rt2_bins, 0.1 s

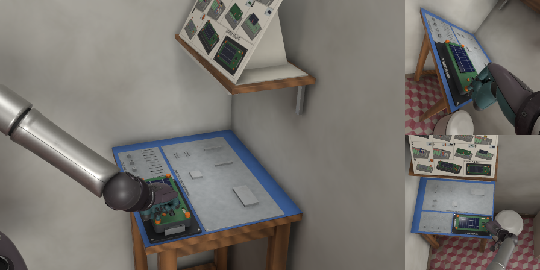R 459 -126 56, 19 10 -98, 87 44 21, 0, tips 21 44 80, 17 47 124, 6 44 74, -10 40 66, -22 39 60. Base. Camera -9 -928 771, 53 71 -47, 80 -60 0

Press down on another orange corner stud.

0 127 128 128 128 128 128 255 128 128 128 128 128 128 128 128 128 128 128 128 128 128 128 128 128 128
